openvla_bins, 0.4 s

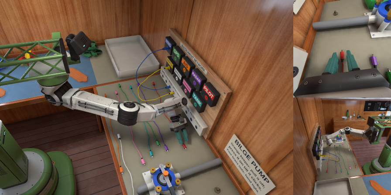R 215 252 1197, 31 95 3, -88 30 -36, 30. Base. Camera 1865, 5 -70 -71

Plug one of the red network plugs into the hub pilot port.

133 145 138 128 128 128 80 128 128 128
